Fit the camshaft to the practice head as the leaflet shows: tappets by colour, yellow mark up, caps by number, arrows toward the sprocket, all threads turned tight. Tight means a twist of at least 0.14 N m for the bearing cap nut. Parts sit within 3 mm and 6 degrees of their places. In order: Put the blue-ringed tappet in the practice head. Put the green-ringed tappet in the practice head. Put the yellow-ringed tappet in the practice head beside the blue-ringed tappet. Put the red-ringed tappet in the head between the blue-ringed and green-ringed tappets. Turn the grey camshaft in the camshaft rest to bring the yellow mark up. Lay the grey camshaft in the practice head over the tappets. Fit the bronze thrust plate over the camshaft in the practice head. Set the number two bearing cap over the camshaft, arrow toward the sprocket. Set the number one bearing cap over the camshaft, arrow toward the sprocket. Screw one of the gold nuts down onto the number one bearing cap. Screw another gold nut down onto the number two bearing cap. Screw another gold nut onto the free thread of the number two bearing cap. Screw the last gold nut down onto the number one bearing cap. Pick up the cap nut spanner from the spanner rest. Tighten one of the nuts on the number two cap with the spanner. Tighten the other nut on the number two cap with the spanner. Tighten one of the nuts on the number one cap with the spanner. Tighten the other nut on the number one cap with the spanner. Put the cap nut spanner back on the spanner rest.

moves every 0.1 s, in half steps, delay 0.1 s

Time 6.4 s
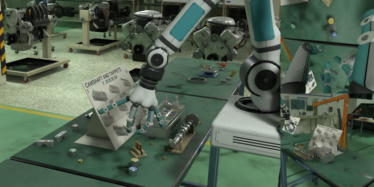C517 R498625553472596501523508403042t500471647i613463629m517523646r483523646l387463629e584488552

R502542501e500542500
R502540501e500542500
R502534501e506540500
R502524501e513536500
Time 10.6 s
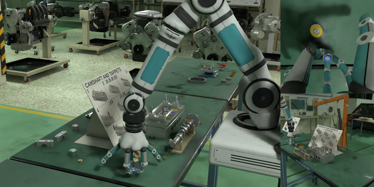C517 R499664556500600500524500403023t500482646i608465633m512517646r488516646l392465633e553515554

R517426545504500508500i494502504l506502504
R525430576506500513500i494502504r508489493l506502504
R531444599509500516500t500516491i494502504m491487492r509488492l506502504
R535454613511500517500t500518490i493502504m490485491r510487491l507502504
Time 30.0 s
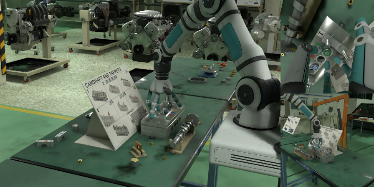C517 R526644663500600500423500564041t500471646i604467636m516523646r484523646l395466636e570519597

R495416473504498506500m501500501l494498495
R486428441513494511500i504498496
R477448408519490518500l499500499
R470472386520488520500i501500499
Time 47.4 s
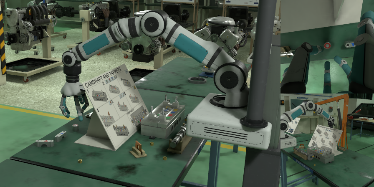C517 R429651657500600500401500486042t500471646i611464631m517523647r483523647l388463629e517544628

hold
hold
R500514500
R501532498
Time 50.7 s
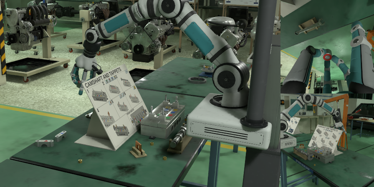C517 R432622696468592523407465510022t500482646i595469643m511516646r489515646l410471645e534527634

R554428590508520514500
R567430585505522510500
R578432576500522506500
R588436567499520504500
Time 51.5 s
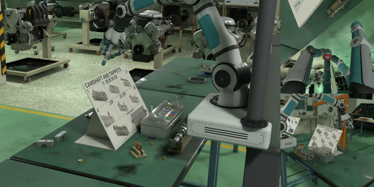C517 R465594726468588534418456537022t500482646i595469643m511516646r489515646l410471645e555514637

R618452520491520497500
R618454516491520495500
R615464511489520494500
R606478507489518494500
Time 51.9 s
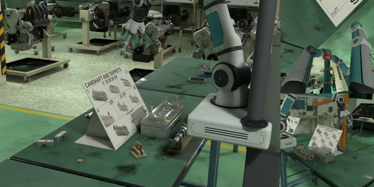C517 R490584731475591532424461552022t500482646i595469643m511516646r489515646l410471645e566508632

R573510504493512495500
R538536501497506497500
R513532500499504497500
hold
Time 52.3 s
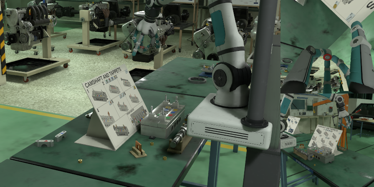C517 R503587732479593530427465559022t500482646i595469643m511516646r489515646l410471645e572506630

hold
hold
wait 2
R501498496m490483489r510485490
R502498494
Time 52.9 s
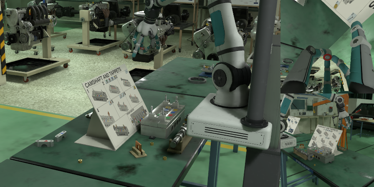C517 R503588732480593530428465560022t500482646i595469643m511516646r489515646l410471645e571507631

hold
hold
hold
B498502500
B493507500
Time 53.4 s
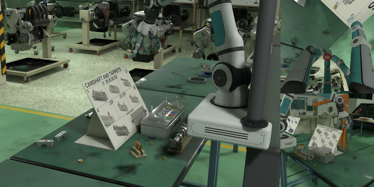C517 R503588731480593530428465559022t500482646i595469643m512516646r489515646l410471645e571507630

B485515500
B477523500
R503494493 B470529500
B464534501
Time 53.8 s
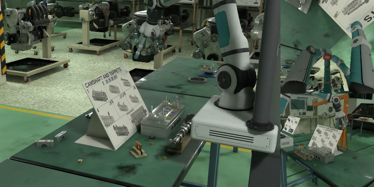C517 R507588722480593530428465560022t500482646i595469643m512516646r489515646l410471645e575506623

B460539501
B458541500
B458542500
B459540500
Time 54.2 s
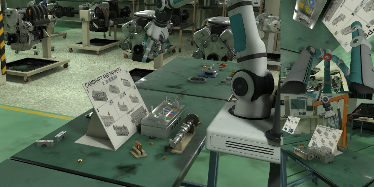C517 R517588700480593530427465559022t500482646i595469643m512516646r489515646l410471645e584506602

B461538500
B465534501
B470529501
B477522500
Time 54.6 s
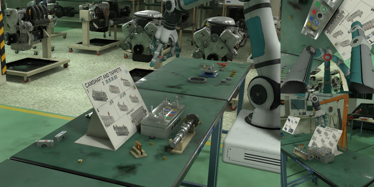C517 R525588679480593530427465559022t500482646i595469643m512516646r489515646l410471645e593507580

B485515500
B493507500
Rm489483488r509484490
hold
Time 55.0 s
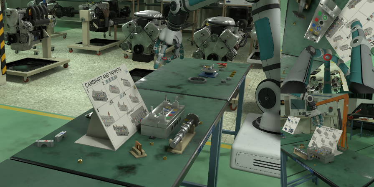C517 R528588671480593530427465559022t500482646i595469643m512516646r489515646l410471645e597507571

hold
hold
hold
hold
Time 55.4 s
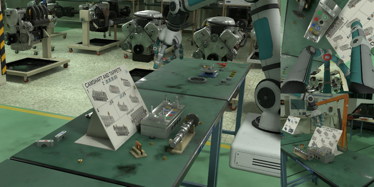C517 R528588672480593530427465559022t500481646i595469643m511515646r489515646l410471645e597507571

hold
R503526499495500496500
R502558501489500494500
R501592503485500490500
R503612503481500487500
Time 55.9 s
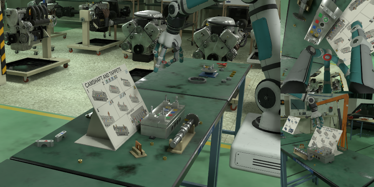C517 R528594672482595526427469561022t500481646i595469643m511515646r489515646l410471645e595508574

R504626501478500485500
R504628501478500485500
R504626501478500485500
R504618501481500487500
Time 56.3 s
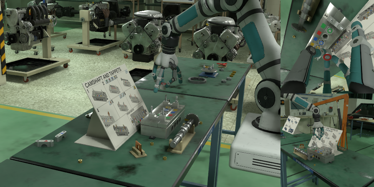C517 R529620672493599511424487564022t500481646i595469643m511515646r489515646l410471645e586517588

R504594500486500491500
R503566499493500495500
R501532498
hold
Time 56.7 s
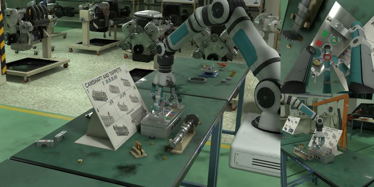C517 R529642672500600500424500565022t500481646i595469643m511515646r489515646l410471645e579528599

R501498498
hold
hold
R503500497
R503504497499498502500
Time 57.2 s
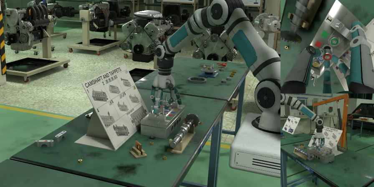C517 R529643672500600500424500565022t500481646i595469643m511515646r489515646l410471645e578529599

R503512497
R501522498
R501526498
R501524498
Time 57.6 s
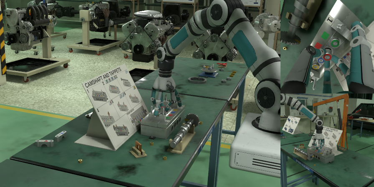C517 R530646672499600500423500564022t500481646i595469643m511515646r489515646l410471645e578530600

R503514499
hold
R501498498
hold
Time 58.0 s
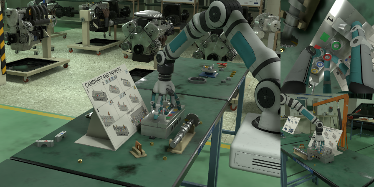C517 R529650672499600500423500564022t500481646i595469643m511516646r488515646l410471645e577531601

Rt500515491m493487492r508489493
Rt500505498m497495498r503496498
R501498498500498500500t500499500m500501500r499500500
Rr499500500
R503498499500502500500t500500499m500501499r500501499
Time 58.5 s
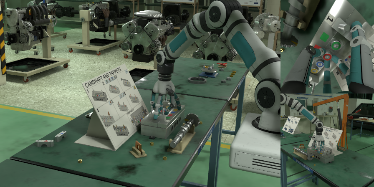C517 R529650672499600500423500564024t500480647i595469643m512516646r488515646l410471645e577531601

R503498499500502500500t500500499m501500499r500501499
R501496498t500498500m502502500r499502500
R501490498t500493500i506498496m505506500r496506500l492498496
R501482498t500491500i510497493r495507500l487496492
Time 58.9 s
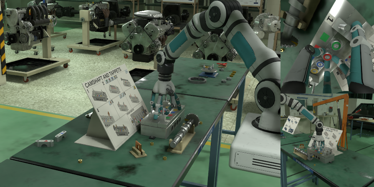C517 R529650672500600500423500564027t500479646i595469643m513518646r487517646l410471645e577531601

R503464499t500494500i510497493l487496492
R503446499i510497493m501502501r498503501l487496491
R503438499i509497492l490497493
R501444498l492497493
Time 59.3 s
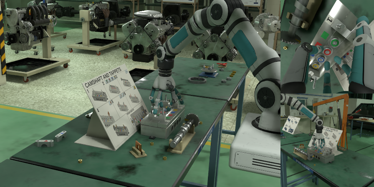C517 R529643672499600500423500564042t500471646i606466636m517523646r483523646l396466636e579528599

R501464498l495498496
Ri505498496
hold
hold
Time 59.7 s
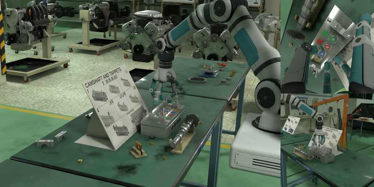C517 R530635672499600500423500564043t500470646i609465633m517524647r482524647l388464630e580526597

R515488476508492501500
R531480450516484502500
R546472423519474501500
R556476408512468490500
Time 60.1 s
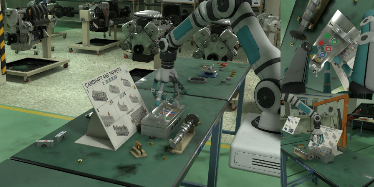C517 R532633668499600506420496559043t500470646i613463629m517524647r482524647l387463629e583520591

R554488407488468468500
R546506417464472446500
R532540442461480445500
R522570463467488456500
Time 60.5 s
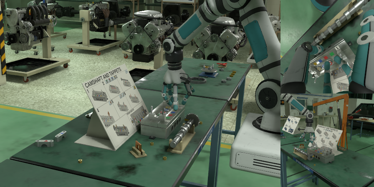C517 R544631648517598501409516539043t500470646i613463629m517524647r482524647l387463629e586514581

R514578480478494473500
R508566490
R504536495
R503510499500500500500
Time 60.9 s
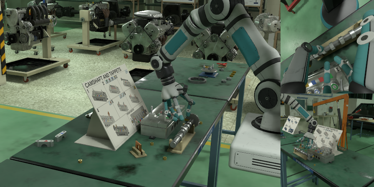C517 R548646643539591487413541529043t500470646i613463629m517524647r482524647l387463629e575524591

hold
hold
hold
R506510496504502508500
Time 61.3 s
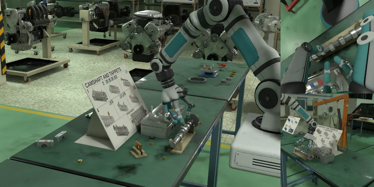C517 R548647643539591487413541529043t500470646i613463629m517524647r482524647l387463629e575525591

R511522493505506515500
R515530493505506515500
R517536495504504512500
R515538495
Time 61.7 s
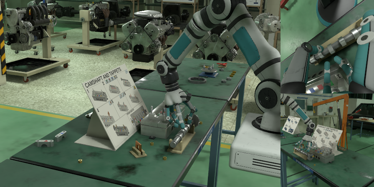C517 R550653642531595489411533533043t500470646i613463629m517524647r482524647l387463629e577523591

R513534494
R508518496
hold
R503498499
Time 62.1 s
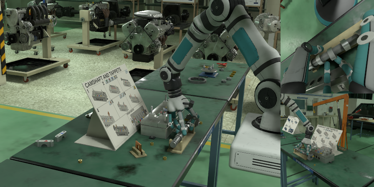C517 R552658641529595489411531533043t500470646i613463629m517524647r482524647l387463629e577525593

hold
Rt500501501m499498500r501499500
Rt500504501m497495500r503496500
Rt500508500m495493500r505493500
Rt500510500m494491500r507491500
Rt500511500m493490500r500500499
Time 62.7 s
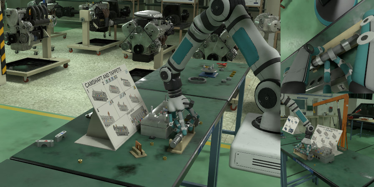C517 R552659641529595489411531533033t500476647i613463629m514519647r485521647l387463629e577525593

Rt500511500m500500499r499501499
R503500497t500505497i499500501m496494496r505493497
Rt500513490i495502504m492486490r511484492l503501503
Rt500521484i494502505m487478486r515477487l506502505
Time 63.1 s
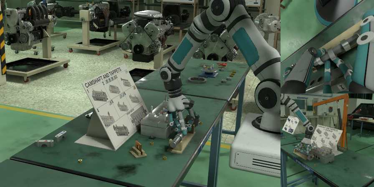C517 R552659641529595489411531533027t500481648i612463630m511519648r487520647l388463629e577525593

Rt500524483i494502505m487478485l506502505
R500496500501500503500t500524484i494502505m493480488r505487493l506502505
R503494499506500513500i494502505m496482490r505487493l506502505
R505494498509500527500t500524484i494502504m497482491r504486493l506502505
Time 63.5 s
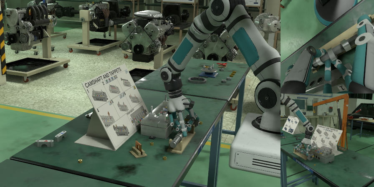C517 R552659641527596490410529534015t500483646i605466636m505513644r493513644l394465635e577525593

R505494498511500534500i494502504m497482490l506502504
R505496498513500535500i494502504m498481490r504485492
R505496498513500535500i493502504m498480489r503485492
R506496496513500535500i493502504m499480489l504502503
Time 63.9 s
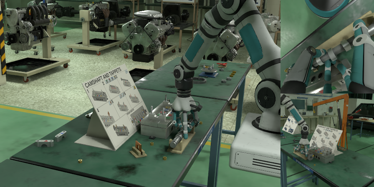C517 R552659641504600498407504535015t500483646i598468641m505514645r493513644l401468640e585518589

R506496496513500535500t500524483r502484492l505502503
R506496496513500533500i495502502m500479489
R505496498511500528500l502500501
R505496498508500524500t500523484m501479490r501484493l502500501
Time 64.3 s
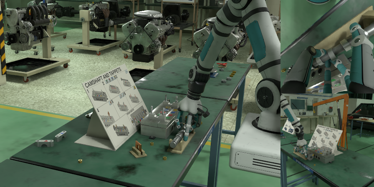C517 R552659641480598508409478535015t500483645i590471644m506513645r493513644l406470643e592514586

R505498498509500522500
R505498498508500520500m502479490r500484493
R505498498508498520500t500524483r499484493
R505498498508498520500
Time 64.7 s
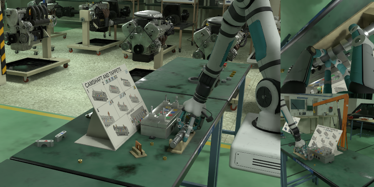C517 R552659641465593513414463534015t500483645i589471645m506513645r493513645l407469644e595513585

R504498495509498522500m503478489r498484493l501501500
R506500496509500527500
R506500496512500532500
R506500496513498535500m504477490r497484494l502501501
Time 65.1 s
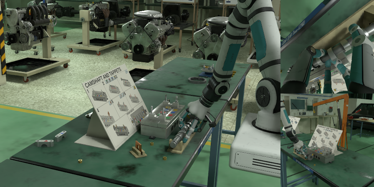C517 R553659641450584519422446531015t500483645i589471645m506513645r493513645l409470644e598513588

R505500498515498535500
R505502498515500535500m505477490r496484494
R505500498512500530500
R505498498506500517500m506477489r495484494
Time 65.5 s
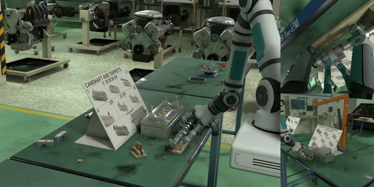C517 R553659641431567527437426524015t500483645i589471645m506514646r493514645l410471645e602518596

R503498499
R501498498501498503500m507476489r494484494
hold
Rm508476489r493484494
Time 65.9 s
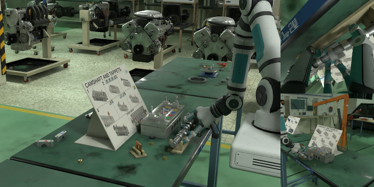C517 R553659641428563528441423523015t500483645i589471645m506513645r493513645l410471645e603520599

Rt500516490m501486493r497490496
Rt500504498m501496499r499497499
R501496498502498501500t500499500m501500500r499500500
Rm501500500r499500500
Rt500499500m501500500r499500500
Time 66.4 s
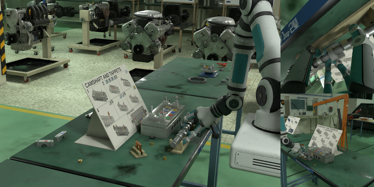C517 R553659641428563528441423522019t500481646i589471645m506515646r493515645l410471645e603520599

Rm502500500r499500500
R503496497t500497500i502499499m504503500r497503500l498499499
R514488492t500491500i510497495m510508500r492508500l490496494
R526478488t500489500i513496492m513510500r489510501l487496492
R530474488t500493501i516495490m513509500l487496492
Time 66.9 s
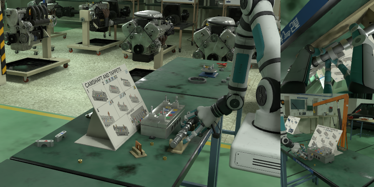C517 R554658640427563528441422522027t500477646i592470643m509519646r490518645l408470644e604519599

R526478488497500501500t500498501i514495490m504503501r496503501l488496491
R515488493i510496492l490497492
R505496498500500500500i506498495r501499500l492497494
R500500500m498498500
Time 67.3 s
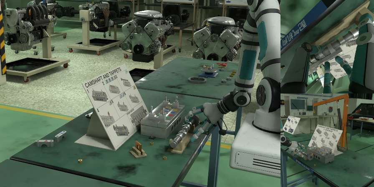C517 R559653638427563527441422523046t500470647i609464632m519525647r482525646l392465633e608516594

hold
R500492500498502499500l499500499
R500466500494504500500
R498446499487510500500
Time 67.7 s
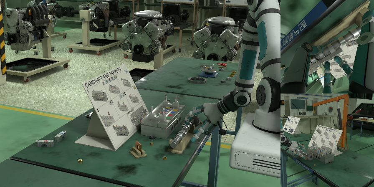C517 R559653638428563528441423523043t500470647i612463629m517524647r483524646l388463630e608515594

R496448499475522497500
R494458500463530497500
R493468502459534495500
R492480504459538495500
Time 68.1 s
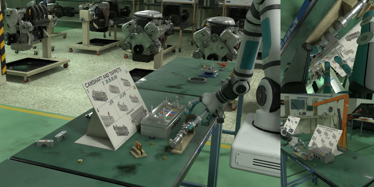C517 R559643638432569526445429545043t500470647i612463629m517524646r483524646l387464629e608508579

R493490502461540496500
R493494502462540494500
R493494502466538494500
R495494502468538494500
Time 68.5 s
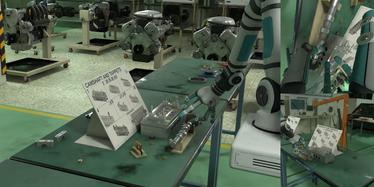C517 R558641639442579522460449576043t500470647i612463629m517524646r483524646l387464629e607505572

R496494500468538494500
R495494502470540493500
R493494502472540494500
R493496502475540493500
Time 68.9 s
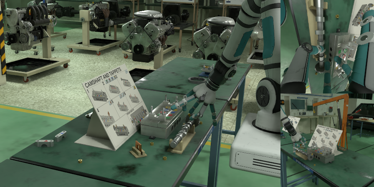C517 R557640639452586518483470594043t500470647i612463629m517524646r483524646l387464629e606505569

R496496500475540493500
R496494500475542493500
R496494500476544491500
R494496500478544490500
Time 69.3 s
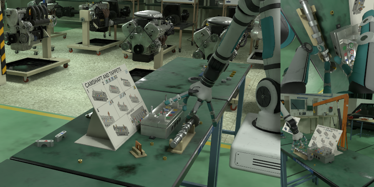C517 R555639639462591515511488599043t500470647i612463629m517524646r483524646l387464629e605504569

R493496502478544490500
R493494502478546490500
R496496500481550489500
R494496500481552487500
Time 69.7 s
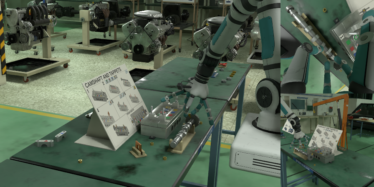C517 R554638639474596510542502591043t500470647i612463629m517524646r483524646l387464629e602505570

R493494502482556485500
R493494502482560485500
R493494502485562484500
R491494501486566480500
